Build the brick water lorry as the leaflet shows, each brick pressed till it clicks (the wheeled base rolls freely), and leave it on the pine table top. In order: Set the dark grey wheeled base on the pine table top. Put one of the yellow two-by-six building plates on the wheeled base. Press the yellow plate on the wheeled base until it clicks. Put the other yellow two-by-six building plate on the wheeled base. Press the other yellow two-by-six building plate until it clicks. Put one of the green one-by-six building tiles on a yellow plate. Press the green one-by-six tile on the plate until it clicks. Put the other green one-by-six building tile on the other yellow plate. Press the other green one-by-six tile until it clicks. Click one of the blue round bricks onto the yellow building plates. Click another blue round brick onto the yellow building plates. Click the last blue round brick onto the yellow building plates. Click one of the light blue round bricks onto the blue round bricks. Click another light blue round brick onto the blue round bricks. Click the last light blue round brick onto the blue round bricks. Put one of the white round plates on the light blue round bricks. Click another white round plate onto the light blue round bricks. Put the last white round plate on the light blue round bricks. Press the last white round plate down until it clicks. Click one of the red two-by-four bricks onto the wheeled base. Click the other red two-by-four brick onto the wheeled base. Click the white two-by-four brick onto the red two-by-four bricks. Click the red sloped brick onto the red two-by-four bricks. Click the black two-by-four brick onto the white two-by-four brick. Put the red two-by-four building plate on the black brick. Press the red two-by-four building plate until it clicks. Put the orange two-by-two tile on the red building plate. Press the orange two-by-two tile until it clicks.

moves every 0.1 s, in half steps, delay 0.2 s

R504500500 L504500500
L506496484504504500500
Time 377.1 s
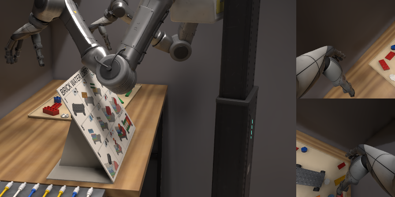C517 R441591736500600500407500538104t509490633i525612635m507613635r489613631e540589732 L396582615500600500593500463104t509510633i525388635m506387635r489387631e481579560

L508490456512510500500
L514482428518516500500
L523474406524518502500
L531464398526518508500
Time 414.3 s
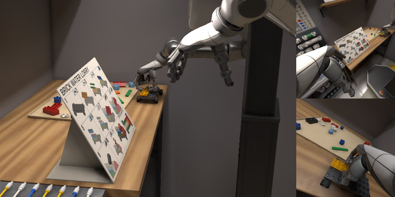C517 R498635707496599489402498520013t516529622i518570624m507548571r489545563e613580693 L531559482515594530590500456104t509510633i525388635m506387635r489387631e612545501

R508506499t500509498i501494498m500500498r500501498
R506506500t500509498i501493497m500500497
Rt500509498i501491497m500501498r500501498
R502506501t499509498m500501498
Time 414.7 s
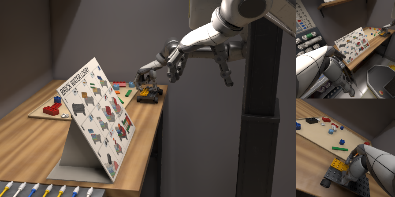C517 R498635707496599489402498520013t516530622i518571624m507548570r489546562e613580693 L531559482515594530590500456104t509510633i525388635m506387635r489387631e612545501

Rt499509498
Rt500509498
Rt500509498
Rt500508498i501492497
Rt500503499i501497499
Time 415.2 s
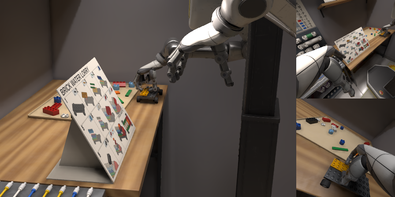C517 R498635707496599489402499520014t516530623i518570624m507549568r489547561e613580693 L531559482515594530590500456104t509510633i525388635m506387635r489387631e612545501

R503504503t500499500i500501500
hold
R504502501t500499500
R504492501t500498500i500502500
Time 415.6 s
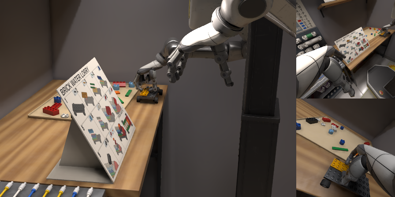C517 R498635707496599489402499520014t516529622i518570623m507549568r489547561e613580693 L531559482515594530590500456104t509510633i525388635m506387635r489387631e612545501

R503480500t500497500i500503500
R502482501t499495500i499506500m500499504r500499503
R503494503m500499506r500498506
Rt500498500m500500506r500497507
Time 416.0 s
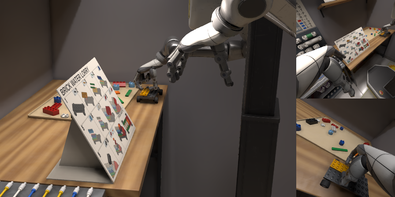C517 R498632707496599489402498520017t516527622i518572623m507549568r489547561e613580694 L531559482515594530590500456104t509510633i525388635m506387635r489387631e612545501

Rm500500507r500498507
Rt500502500i500499500m500499507r500499505
Rt501505500i501495500
R502502501503500500500t501506500
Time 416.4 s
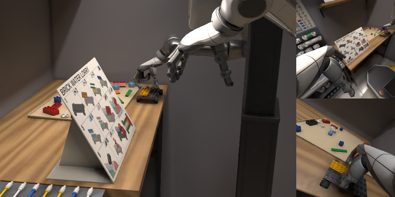C517 R498631707496599489402499520022t515524622i517577624m507548575r489543568e613580694 L531559482515594530590500456104t509510633i525388635m506387635r489387631e612545501

R502504501506500500500t501505500i501495500
R502504501504500498500t501505500i500495500
R502504501504500498500t501505500i500495500
R502504501504500498500t501505500i500495500
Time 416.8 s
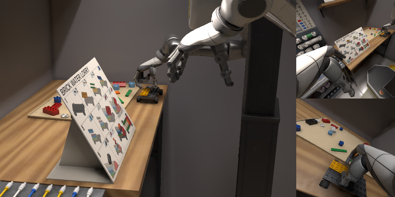C517 R498631707497600491402498520014t516529623i518572624m507547580r489543571e613580693 L531559482515594530590500456104t509510633i525388635m506387635r489387631e612545501

R502504501504500498500t501505500i501495500
R502504501506500500500t501505500i501495500
R500504503507500498500t501505500i501495500
Rt501505500i500495500
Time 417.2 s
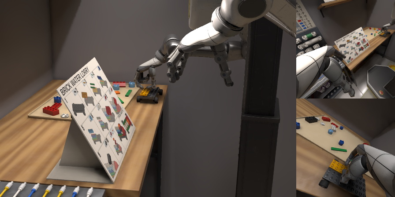C517 R498632707498600494402499520005t517535622i518567624m507547580r489543571e612581693 L531559482515594530590500456104t509510633i525388635m506387635r489387631e612545501

R500502503504498498500t501505500i500495500
R502504501504498498500t501505500i500495500
R502504501504500498500t501505500i501495500
R502504501t500503499i500497499
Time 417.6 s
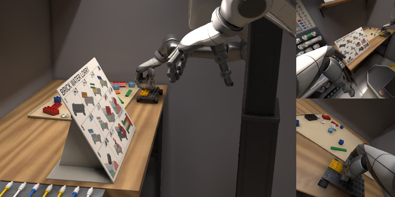C517 R498632708499600498402500519000t518541622i519561624m507547580r489543571e611581692 L531559482515594530590500456104t509510633i525388635m506387635r489387631e612545501

R503518500t501510496i502490495m500500498r500500498
R503534500t501509496i502491495m500500496r500500497
R504544501t500503499i500497499r500500497
R504556501t500505499i500496499m500500497r500500497
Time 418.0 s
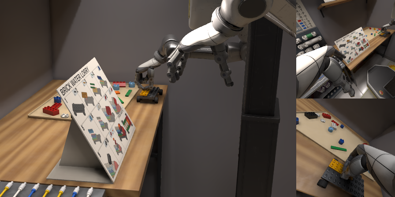C517 R497633708500600500402500519000t519545622i520557623m507547580r489543571e611582691 L531559482515594530590500456104t509510633i525388635m506387635r489387631e612545501

R507554501t500506500i500496500m500500497r500501497
Ri500496501r500501498
Rt500508501m500500499
Rt501509500i501495500
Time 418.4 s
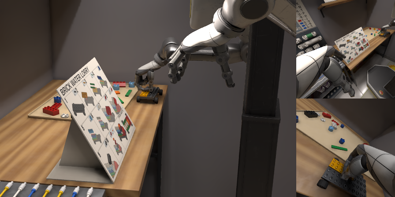C517 R497635707498600501402498519000t519544619i520555620m507547575r489544567e610582690 L532559481515594531590500456104t509510633i525388635m506387635r489387631e612545501

hold
Rt501510500i501493500
R509534502t500507501i500497501r500500501
R509508502t498493505i498510505m500500502r500500503
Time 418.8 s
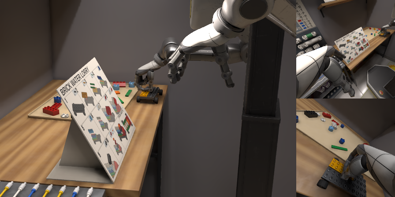C517 R497635708499600501402499519000t519544618i521555619m507547574r489544566e610583690 L532559482515594531590500456104t509510633i525388635m506387635r489387631e612545501

R509490502t496478506i496524506m500499504r500499505
R504480501t495476505i496526505r500499505
R491476511502496501500t496475502i497526502m500500502
R471472530503490503500t498488500i499511500m499501503r500500501
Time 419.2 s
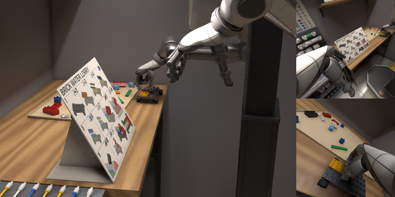C517 R497634708500600500402500519000t518539622i519563623m507547576r489544568e610582691 L531559482515594530590500456104t509510633i525388635m506387635r489387631e612545500

R445478553506482502500i500504500
R424492574507474501500t500500499i500499500
R413502583510470501500
R412504585511470502500e392474592
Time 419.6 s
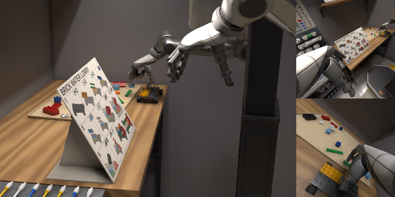C517 R491628714499600503401499512034t514516624i516586625m506547580r489543571e605581701 L531559482515594531590500456104t509510633i525388635m506387635r489387631e612545500

R413504583510470504500e392470581
R413506583510470504500
R413508586510470504500
R413508586510470504500
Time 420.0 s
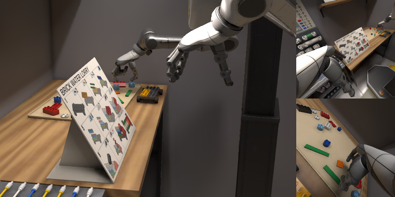C517 R471629732498599510401499489033t514517624i516585626m506547581r489543571e586574721 L531559482515594530590500456104t509510633i525388635m506387635r489387631e612545501

R413508583510470504500
R417508579511472502500
R433512567509478502500
R456522544506484502500
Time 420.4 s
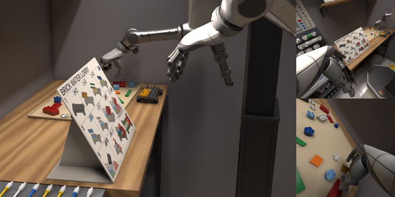C517 R452631750493598516406499467033t514517624i516585626m506547581r489543571e564564735 L531559482515594530590500456104t509510633i525388635m506387635r489387631e612545501

R480522523
R495512509502498501500
hold
hold
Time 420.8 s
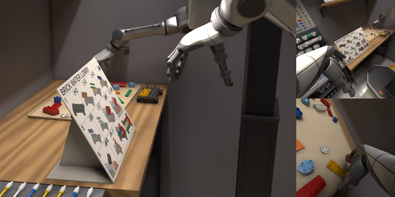C517 R440634760490598520410500456033t514517624i516585626m506547581r489543571e548559737 L531559482515594530590500456104t509510633i525388635m506387635r489387631e612545501

hold
hold
hold
hold
R504518501t500503499i500496498
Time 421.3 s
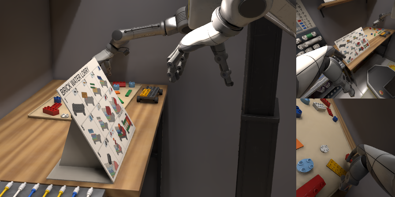C517 R440635761490597520410500456033t514517624i516585626m506547581r489543571e548559737 L531559482515594530590500456104t509510633i525388635m506387635r489387631e612545501

R506534500t501504499i501495498
R504538498
R504534498i500497499
R503524500i500495500
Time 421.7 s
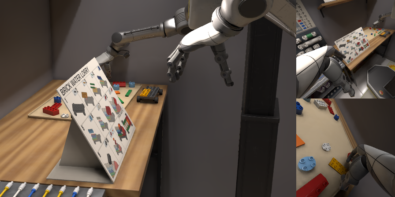C517 R440639761490597520410500456028t515520623i517581624m506547581r489543571e547560736 L531559482515594530590500456104t509510633i525388635m506387635r489387631e612545501

R504514498t500502500
R504506498i500495500
Ri500495500
Rt501505499i501495500
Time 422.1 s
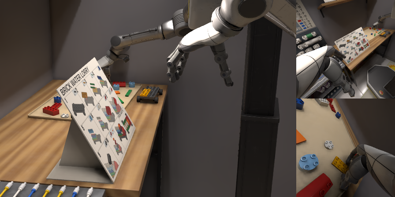C517 R440643761490597520410500456024t515521623i517577623m506547581r489543571e544561734 L531559482515594530590500456104t509510633i525388635m506387635r489387631e612545501

Ri501495500
Rt501505500
Rt500504500i500496500
Rt501504500i500496500
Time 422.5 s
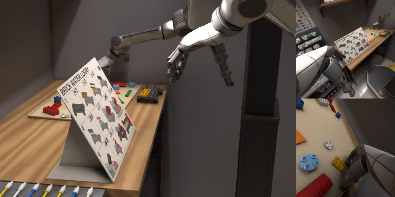C517 R440643760490597520410500456017t516526622i518572623m506547580r489543571e545562734 L531559482515594530590500456104t509510633i525388635m506387635r489387631e612545501

Rt499500500i499500500
Rt500502499i500498499m500500499r500500499
Rt500504499i501496499m501500497r500500497
hold
Rm500500496r500500497
R506496502t500504499m500500497r500500497
R506484502500502500500t500505499i500496499m500500497
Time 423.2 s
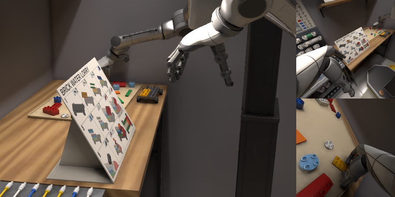C517 R440643760490597520410500456014t516528622i518570623m507547578r489543569e545562734 L531559482515594530590500456104t509510633i525388635m506387635r489387631e612545501

R506466500500504500500t500505499i500496499m500500497r500501498
R511452494497506500500t500504500i500496499r500501498
R538452472494514500500t500504500i501496499m500501498r500501498
R566462449492522501500t500499501i500501501m500500507r500499506e573520495
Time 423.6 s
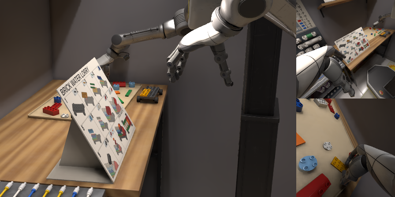C517 R440639761490597520410500457009t517532621i518567622m507547574r489544566e547561735 L531559482515594530590500456104t509510633i525388635m506387635r489387631e612545501

R554480460493516499500t500502501i500499502e545520489
Rt501503501i500498502
Ri500496501
Rt501505500i501495500
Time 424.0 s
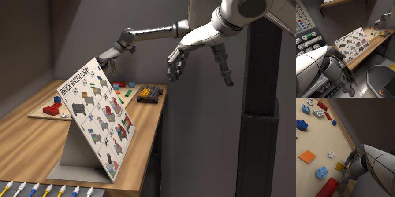C517 R450630753493598517405498468007t517534622i519566623m507547578r489543570e562562736 L532559482515594530590500456104t509510633i525388635m506387635r489387631e612545501

R503502500t501505500i501494500
Rt501505500i501494500
R504500501t500500501i499500500 L506500502
R488502508498494499500t499495500i498507499
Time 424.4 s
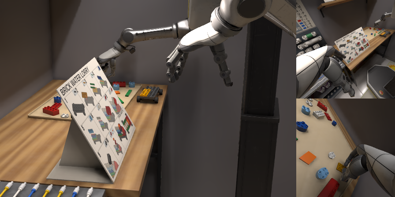C517 R450631753493598517405499468000t518539622i520561624m507547580r489543571e562563736 L531559482515594530590500456104t509510633i525388635m506387635r489387631e612545501

R469504518497488497500t498491500i498511500
R460510521495484496500t498489500i498512500
R466522518495484496500t498489500i498511500
R481520510496488499500t498489500i499511500
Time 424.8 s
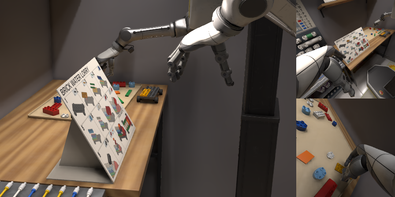C517 R446631754493599515407499464003t517537623i519564624m507547580r489543571e557561737 L531559482515594530590500456104t509510633i525388635m506387635r489387631e612545501

Rt498489500i499511500
R506500502t498490501i499510501
hold
hold
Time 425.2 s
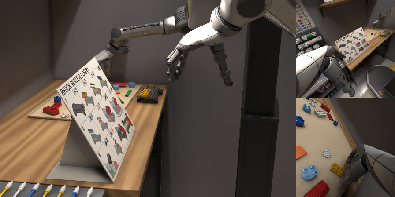C517 R441635757494599512410500456023t515523623i517579624m507547580r489543571e547558737 L531559482515594530590500456104t509510633i525388635m506387635r489387631e612545501

Rt500499501
hold
hold
hold
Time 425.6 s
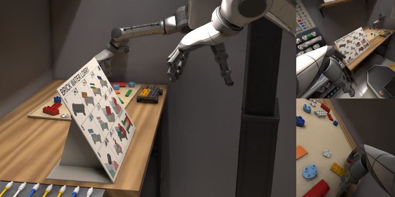C517 R441634757494599512410500456033t514517624i516585625m507547580r489543571e547558737 L531559482515594530590500456104t509510633i525388635m506387635r489387631e612545501

hold
R504518501t500501498i500498498
R504534501t501504498i501494499
R503538500t501504498
R503534500503500500500t501504499i501495500
